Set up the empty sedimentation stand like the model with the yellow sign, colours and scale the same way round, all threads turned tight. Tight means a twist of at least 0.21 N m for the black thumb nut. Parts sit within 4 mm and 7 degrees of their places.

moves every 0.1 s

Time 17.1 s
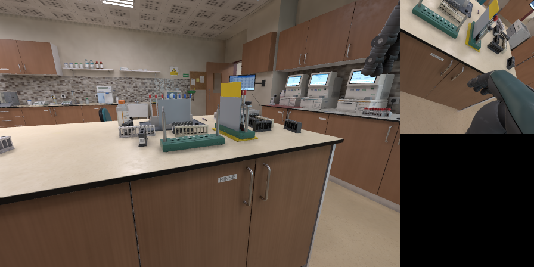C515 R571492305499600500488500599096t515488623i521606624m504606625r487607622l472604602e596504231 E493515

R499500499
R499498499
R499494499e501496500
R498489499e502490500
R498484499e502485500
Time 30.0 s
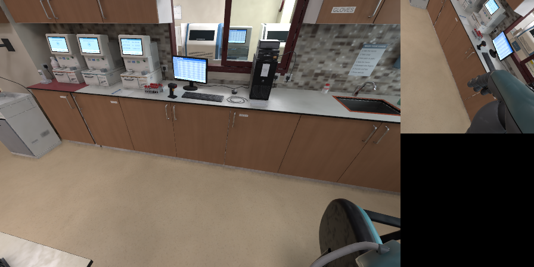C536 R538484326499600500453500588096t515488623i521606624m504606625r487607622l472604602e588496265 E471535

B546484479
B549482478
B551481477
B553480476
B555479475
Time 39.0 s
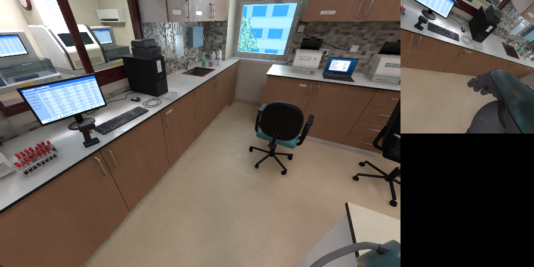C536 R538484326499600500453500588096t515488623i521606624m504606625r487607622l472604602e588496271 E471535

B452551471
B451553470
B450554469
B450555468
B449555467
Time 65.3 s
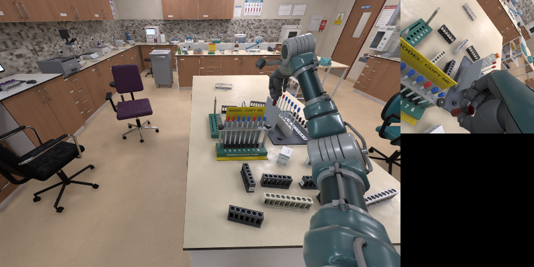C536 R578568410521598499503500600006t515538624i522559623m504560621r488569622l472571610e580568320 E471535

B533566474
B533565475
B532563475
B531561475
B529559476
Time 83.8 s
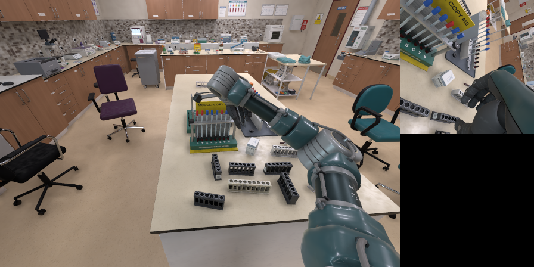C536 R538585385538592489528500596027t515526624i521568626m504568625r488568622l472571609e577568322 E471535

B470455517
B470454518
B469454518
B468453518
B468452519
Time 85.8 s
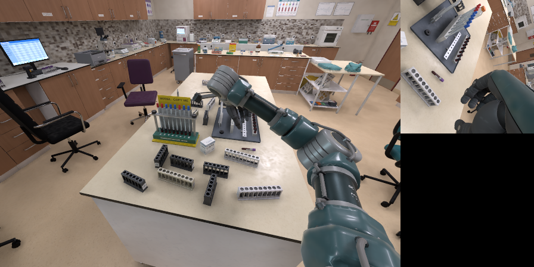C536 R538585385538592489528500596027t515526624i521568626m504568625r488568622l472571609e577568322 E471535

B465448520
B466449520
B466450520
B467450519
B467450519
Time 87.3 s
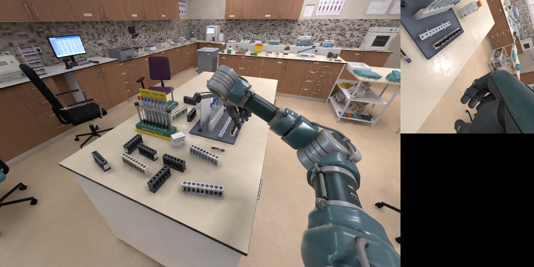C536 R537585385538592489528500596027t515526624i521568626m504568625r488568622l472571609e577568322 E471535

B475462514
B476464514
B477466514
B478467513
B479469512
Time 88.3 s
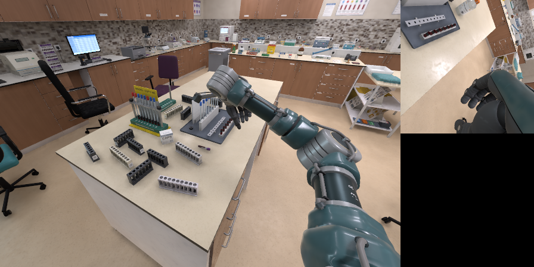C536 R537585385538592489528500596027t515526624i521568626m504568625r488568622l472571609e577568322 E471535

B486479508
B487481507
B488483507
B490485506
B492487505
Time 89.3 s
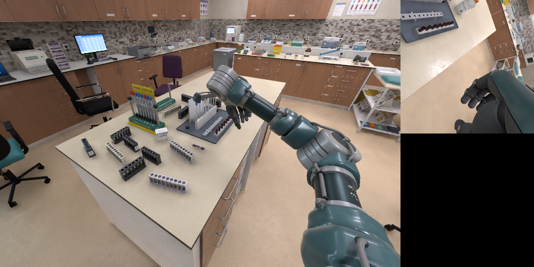C536 R537585385538592489528500596027t515526624i521568626m504568625r488568622l472571609e576568322 E471535

hold
B501497501
B502494502
B503489504
B504485505
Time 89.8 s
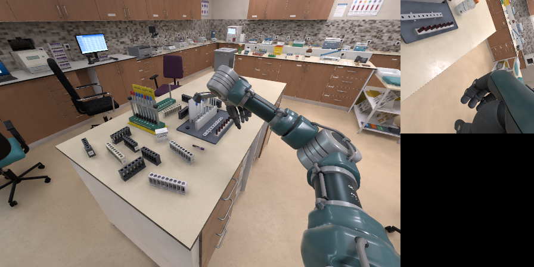C536 R538585386538592489528500596027t515526624i521568626m504568625r488568622l472571609e577568322 E471535

B506481507
B507477508
B508473509
B508469511
B510466512
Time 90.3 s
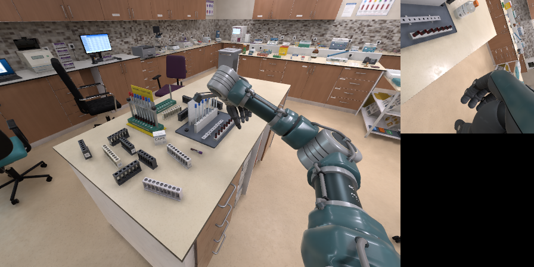C536 R538585385538592489528500596027t515526624i521568626m504568625r488568622l472571609e577568322 E471535

B511463513
B512461514
B512458515
B513456516
B514454516
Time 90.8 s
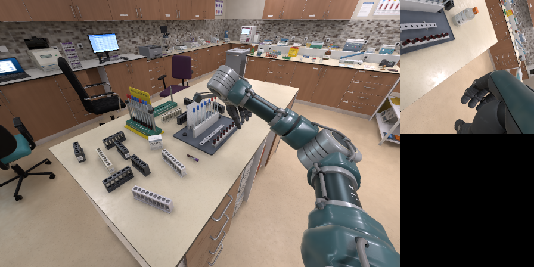C536 R538585385538592489528500596027t515526624i521568626m504568625r488568622l472571609e577568322 E471535

B514452517
B514451517
B514451518
B515451517
B515451517
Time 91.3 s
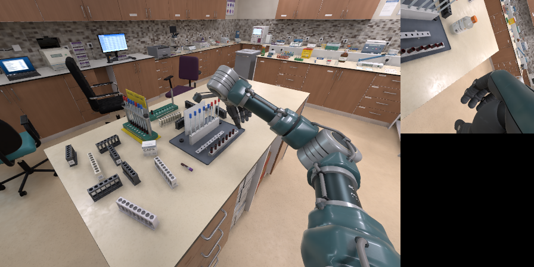C536 R538585385538592489528500596027t515526624i521568626m504568625r488568622l472571609e577568322 E471535

B515451517
B514452518
B514453517
B513455516
B513457515
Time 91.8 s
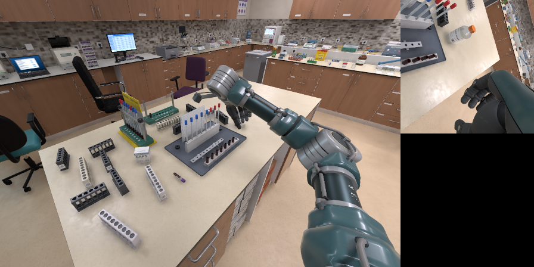C536 R537585385538592489528500596027t515526624i521568626m504568625r488568622l472571609e577568322 E471535

B512459514
B511461513
B510465513
B509468512
B508471510
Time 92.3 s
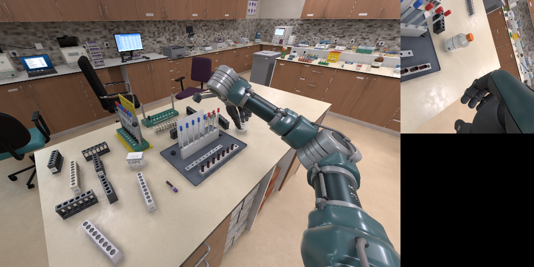C536 R537585385538592488528501596027t515526624i521568626m504568625r488568622l472571609e576568322 E471535

B507475509
B506479507
B505483506
B504487504
B503492503
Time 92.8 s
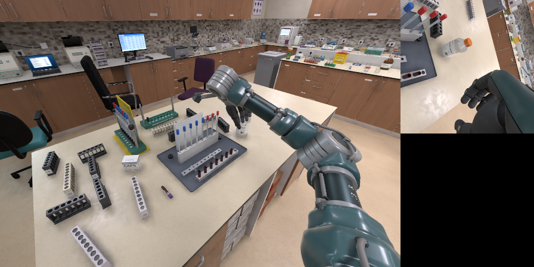C536 R537585385538592489528500596027t515526624i521568626m504568625r488568622l472571609e576568322 E471535

hold
hold
hold
hold
hold
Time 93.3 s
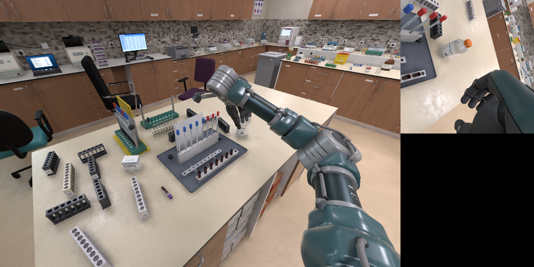C536 R538585385538592489528500596027t515526624i521568626m504568625r488568622l472571609e577568322 E471535

R502510508500496502500
R503521516500492503500
R504533522501490504500
R504540524501489505500
R504545524501488505500
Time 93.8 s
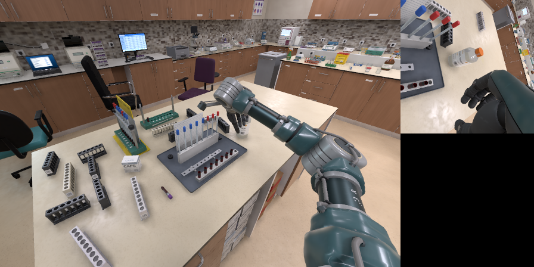C536 R539598394534594493514502599027t515526624i521568626m504568625r488568622l472571609e580572319 E471535

R504546524501488505500
R504546524501489505500
R505545524502489505500
R504546523502489505500e499511498
R504546522501489505500e496510500
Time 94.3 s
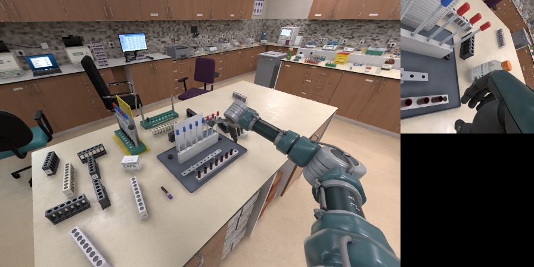C536 R541623408527596500493502600027t515526624i521568626m504568625r488568622l472571609e581578317 E471535

R504544521501490504500
R503542518501491504500
R502534513501494503500
R501524507501496502500
R500512502
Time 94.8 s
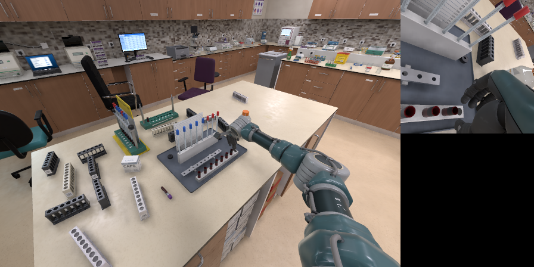C536 R542643417521598503480501598027t515526624i521568626m504568625r488568622l472571609e577584318 E471535

hold
hold
R500499498501500500500
R500499499
hold
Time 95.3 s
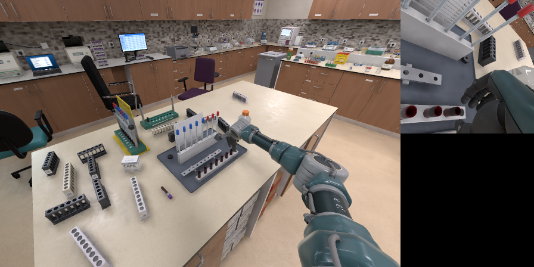C536 R543644418521598504479500598027t515526624i521568626m504568625r488568622l472571609e577585318 E471535

R499500498
R498508498
R497515499500499500500
R498517499
R499515498500500500500
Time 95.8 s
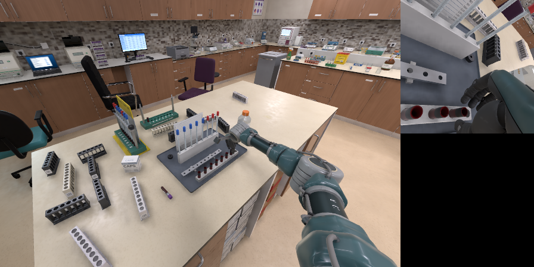C536 R542649418520598504478500598027t515526624i521568626m504568625r488568622l472571609e575587318 E471535

R499509498
R500502498
hold
hold
Rt500505500i500497500m500497500
Rt500508500i501494499m500494498
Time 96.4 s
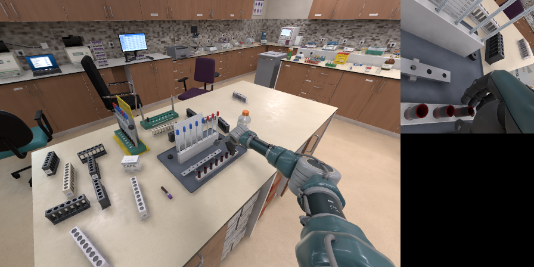C536 R542652418520598504479500598025t515527624i521567626m504568625r488568622l472571609e574588318 E471535

hold
Rt501509499i500494499m500494498
Rt502510498i499494498m500495498
Rt502510497i499494498m500495497
Rt501511497i499494498m500495497
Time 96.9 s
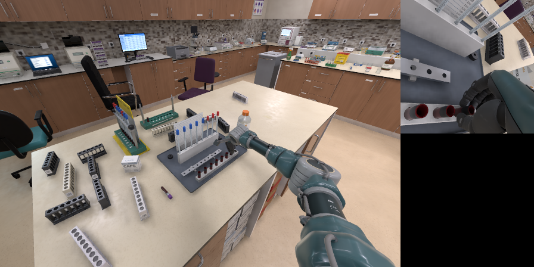C536 R542652418520598504479500598008t516537624i522560624m504560622r488568622l472571609e574588318 E471535

Rt500511497m500495497
Rt499511497i500494498m500495497
hold
Rt498512496
Ri499495498
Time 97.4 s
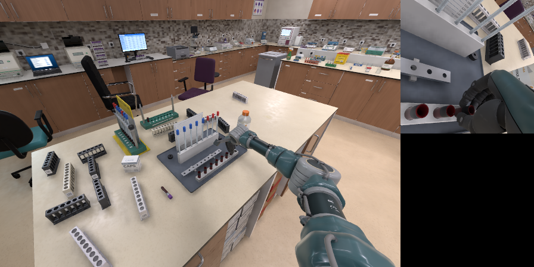C536 R542652418520598504479500598006t516538624i522559624m504559621r488568622l472571609e574588318 E471535

R499496498
R499484495
R498470490
R497460481
R495456472
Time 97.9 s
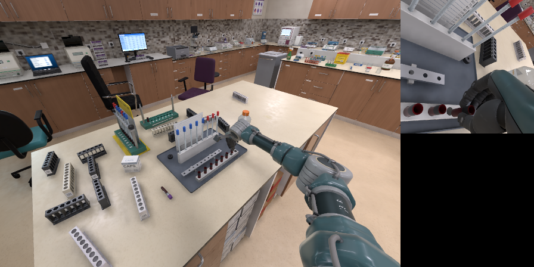C536 R541641414520598505479500598006t515538624i522559624m504559621r488568622l472571609e580584316 E471535

R494455467
R493456467
R493457467e518481490
R493457468e517479490
R493457467e514482491
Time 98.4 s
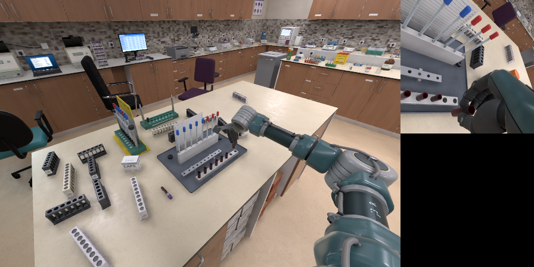C536 R538619398520598505479499598006t515538624i522559624m504559621r488568622l472571609e591574310 E471535

R494459468
R495465472
R496473479
R496485488
hold
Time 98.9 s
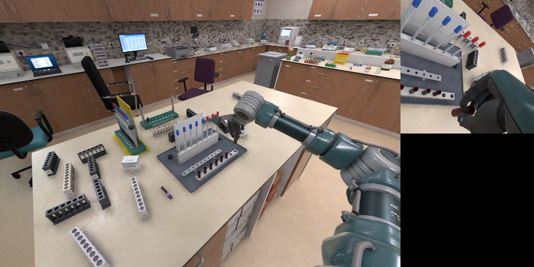C536 R536603386520598505479500598006t515538624i522559624m504559621r488568622l472571609e595569307 E471535

hold
hold
hold
B499504499
B497512496
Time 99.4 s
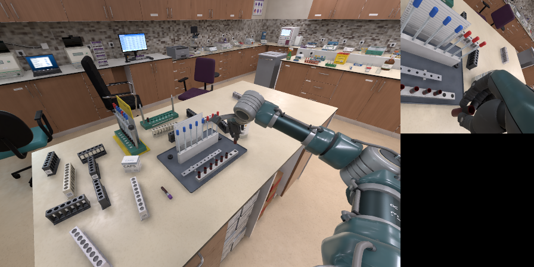C536 R536603386520598504479500598006t515538624i522559624m504559621r488568622l472571609e595569307 E471535

B494521493
B492530490
B490538488
R499498497 B488545486
B486550484
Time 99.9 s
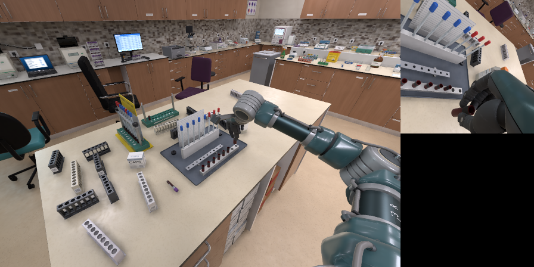C536 R535603386520598504479500598006t515538624i522559624m504559621r488568622l472571609e595569307 E471535

B485556482
B484560480
B483564479
B482567478
B482569477
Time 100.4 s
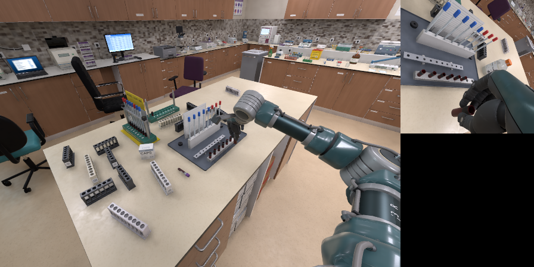C536 R536603386520598504479500598006t515538624i522559624m504559621r488568622l472571609e595569307 E471535

B482569477
B482568478
B483566479
B484563479
B484559480
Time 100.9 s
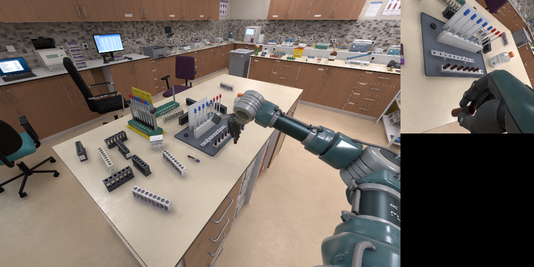C536 R536603386520598504479500598006t515538624i522559624m504559621r488568622l472571609e595569308 E471535

B485554482
B487548484
B489541486
B491534489
B493527492
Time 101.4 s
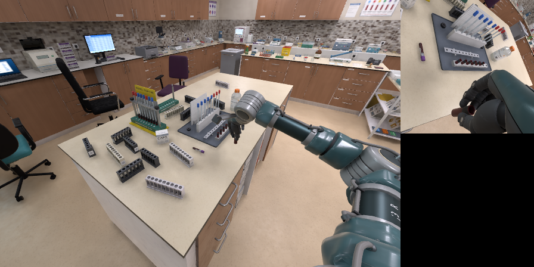C536 R537603387520598504479500598006t515538624i522559624m504559621r488568622l472571609e596569308 E471535

B495519494
B497510497
hold
B502502499
B504505498
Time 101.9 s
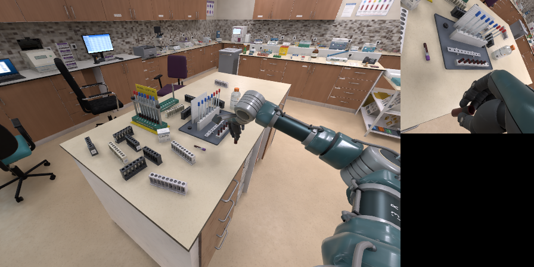C536 R537603387520598504479500598006t515538624i522559624m504559621r488568622l472571609e595569307 E471535

B506508496
B508512496
B511515494
B513518493
B515520492
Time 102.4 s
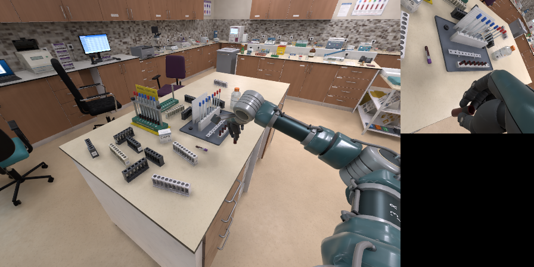C536 R536603386520598504479500598006t515538624i522559624m504559621r488568622l472571609e595569308 E471535

B517523492
B519525490
B521528489
B523530488
B525533487
